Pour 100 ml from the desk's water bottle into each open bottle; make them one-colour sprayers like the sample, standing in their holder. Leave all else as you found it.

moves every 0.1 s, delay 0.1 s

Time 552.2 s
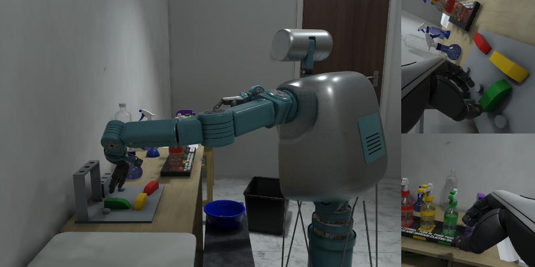C513 R524571663458577452409465524032t515524624i521570625m504571625e630578685 L431601514466594504488500401036t515479624i524428625m507428625e510547477

hold
hold
hold
hold
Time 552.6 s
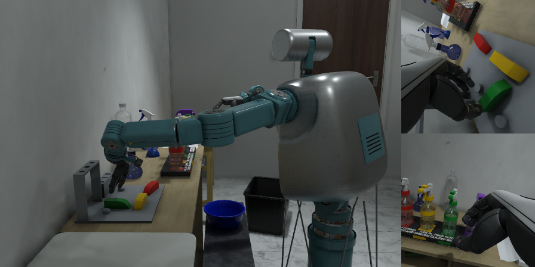C513 R524571663458577452409465524032t515524624i521570625m504571625e630578685 L431601514466594504488500401036t515479624i524428625m507428625e510547477

hold
hold
hold
hold
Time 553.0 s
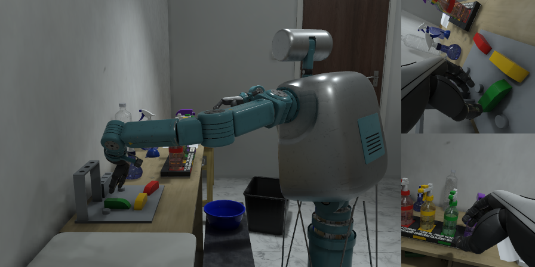C513 R524571663458577452409465524032t515524624i521570625m504571625e630578685 L431601514466594504488500401036t515479624i524428625m507428625e510547477

hold
hold
hold
hold
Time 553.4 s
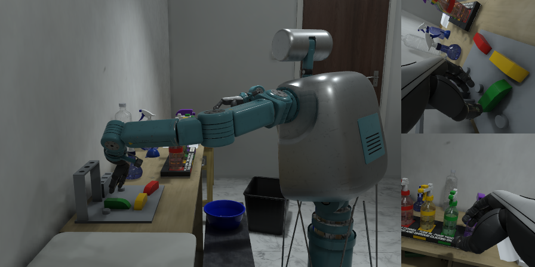C513 R524571663458577452409465524032t515524624i521570625m504571625e630578685 L431601514466594504488500401036t515479624i524428625m507428625e510547477

hold
hold
hold
hold
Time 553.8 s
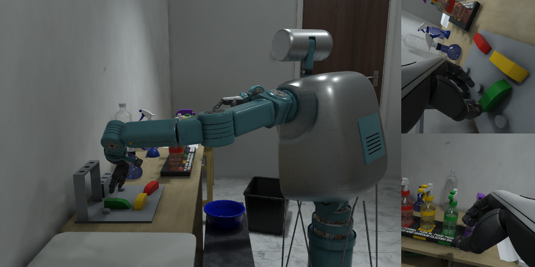C513 R524571663458577452409465524032t515524624i521570625m504571625e630578685 L431601514466594504488500401036t515479624i524428625m507428625e510547477

hold
hold
hold
hold
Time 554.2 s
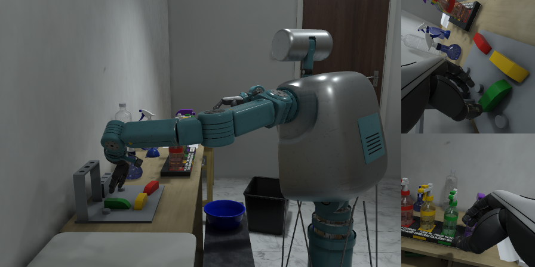C513 R524571663458577452409465524032t515524624i521570625m504571625e630578685 L431601514466594504488500401036t515479624i524428625m507428625e510547477

hold
hold
hold
hold
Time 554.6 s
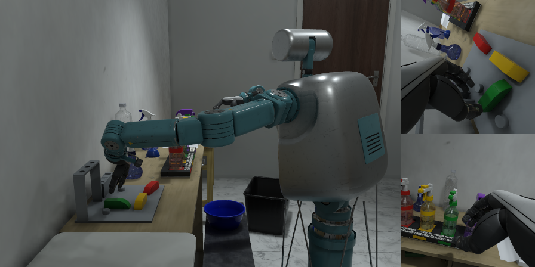C513 R524571663458577452409465524032t515524624i521570625m504571625e630578685 L431601514466594504488500401036t515479624i524428625m507428625e510547477

hold
hold
hold
hold
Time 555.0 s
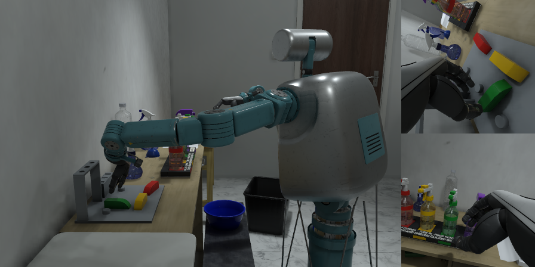C513 R524571663458577452409465524032t515524624i521570625m504571625e630578685 L431601514466594504488500401036t515479624i524428625m507428625e510547477

hold
hold
hold
hold
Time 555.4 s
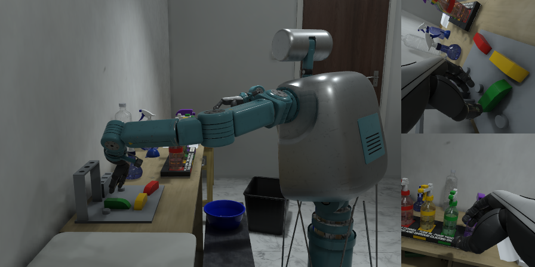C513 R524571663458577452409465524032t515524624i521570625m504571625e630578685 L431601514466594504488500401036t515479624i524428625m507428625e510547477

L501497501499498497500
L502494502498495494500
L504490503497490489500
L506487503496486484500
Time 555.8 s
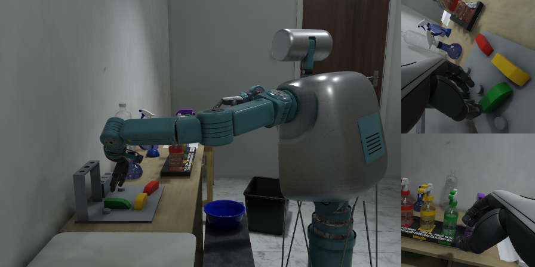C513 R524571663458577452409465524032t515524624i521570625m504571625e630578685 L432599514474597500496499400036t515479624i524428625m507428625e509546478

L507483505495482479500
L508480505493478476500
L508480506491475476500
L508481505489473478500
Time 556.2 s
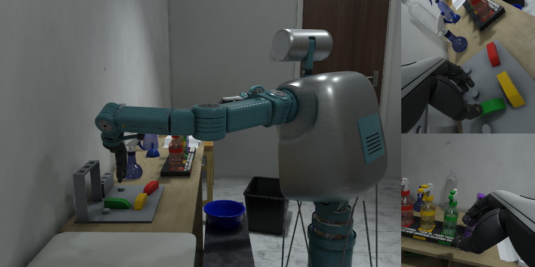C513 R524571663458577452409465524032t515524624i521570625m504571625e630578685 L437591516508599489524487404036t515479624i524428625m507428625e504543482

L507483504488472479500
L506485503487471481500
L506488503486470484500
L505490503486469486500
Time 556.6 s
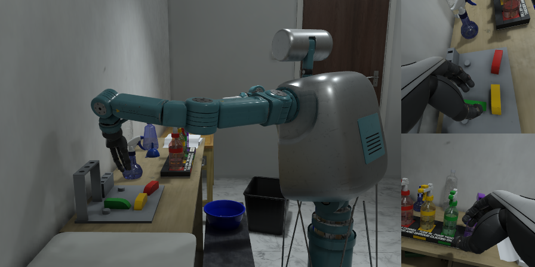C513 R524571663458577452409465524032t515524624i521570625m504571625e630578685 L441585517541589482553461425036t515479624i524428625m507428625e499540488

L504492502486468488500
L502495501485468490500
L501497500484468493500
L500499499483467495500
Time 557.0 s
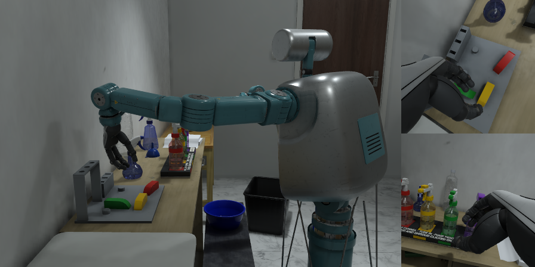C513 R524571663458577452409465524032t515524624i521570625m504571625e630578685 L442582518561578489572439465036t515479624i524428625m507428625e497539491

L499501499483467498500
L498504498484467500500
L497506498484468503500e499497501
L496507497484468505500e499497501
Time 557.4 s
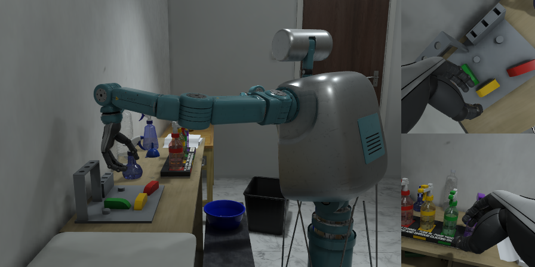C513 R524571663458577452409465524032t515524624i521570625m504571625e630578685 L442583518565576501575436516036t515479624i524428625m507428625e496538493

L496509497484468507500e499498500
L495511497485467509500
L494512497486468511500
L493514496486469513500
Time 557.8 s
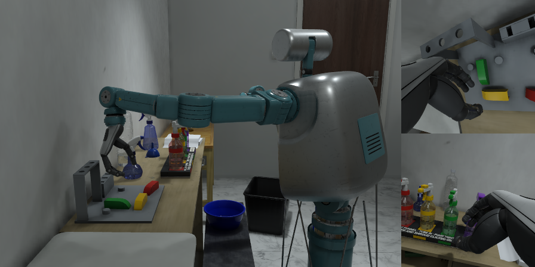C513 R524571663458577452409465524032t515524624i521570625m504571625e630578685 L439587517552585511563453562036t515479624i524428625m507428625e495538494

L493516496486470515500
L492517497486470517500
L493517498488471519500
L493517498489473520500
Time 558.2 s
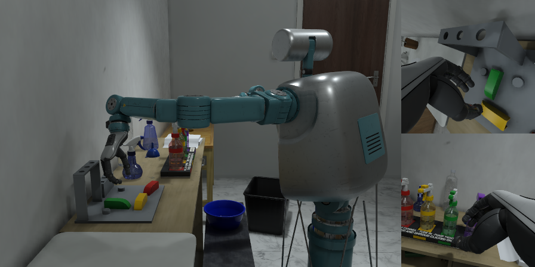C513 R524571663458577452409465524032t515524624i521570625m504571625e630578685 L435595515526596509537481591036t515479624i524428625m507428625e494539495

L494515498491477518500
L495513498492482515500
L496509498495487511500
L497506499497492508500
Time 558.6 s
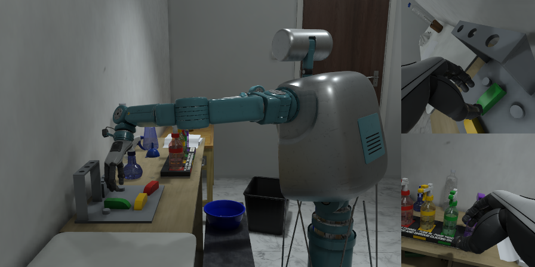C513 R524571663458577452409465524032t515524624i521570625m504571625e630578685 L432600514503600501514498599036t515479624i524428625m507428625e493541497

L499503500498496504500
hold
hold
hold
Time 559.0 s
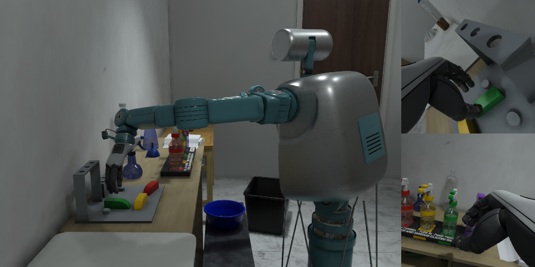C513 R524571663458577452409465524032t515524624i521570625m504571625e630578685 L432601514500600499510501599036t515479624i524428625m507428625e493541497

hold
hold
hold
hold
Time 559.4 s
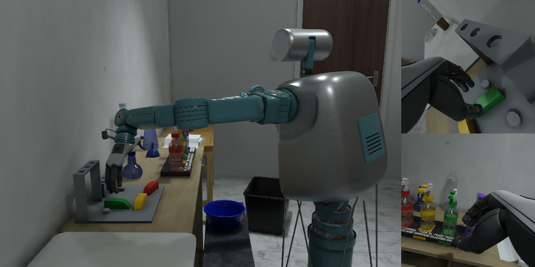C513 R524571663458577452409465524032t515524624i521570625m504571625e630578685 L432601514500600500510500599036t515479624i524428625m507428625e493541497

hold
hold
hold
L499507500
